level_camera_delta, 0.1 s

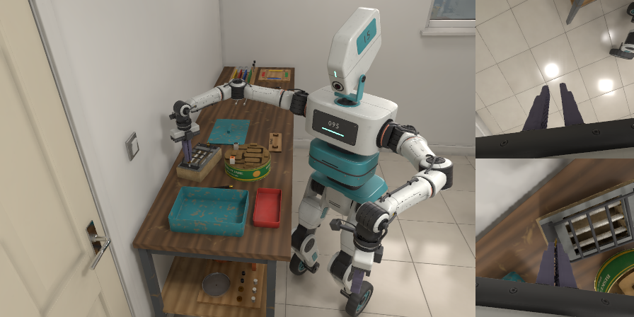R -266 912 1418, 0 100 0, 80 0 59, 3. L 312 866 654, 0 100 0, 39 0 92, 21. Base. Camera 1025, -2 54 84, 100 3 0

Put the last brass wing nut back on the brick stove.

R500508499500500499497 L500500500 B500500500
